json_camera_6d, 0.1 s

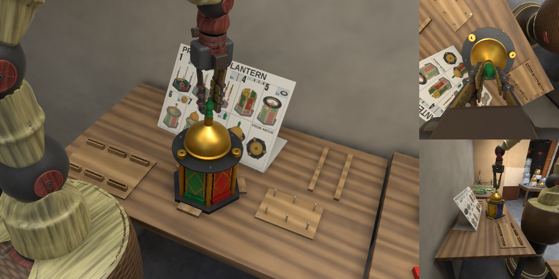R -2 -91 1066, -5 76 65, -87 29 -40, 24. Base. Camera 929, 4 -76 -65
{"arm": {"position": [-0.002, -0.091, 1.066], "rotation": [0.493, 0.583, -0.646, -0.869, 0.290, -0.401], "gripper": 0.024}, "base": [0.000, 0.000, 0.000]}

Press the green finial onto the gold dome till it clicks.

{"arm": {"position": [-0.003, -0.087, 1.070], "rotation": [0.493, 0.583, -0.646, -0.869, 0.292, -0.400], "gripper": 0.009}, "base": [0.000, 0.000, 0.000]}
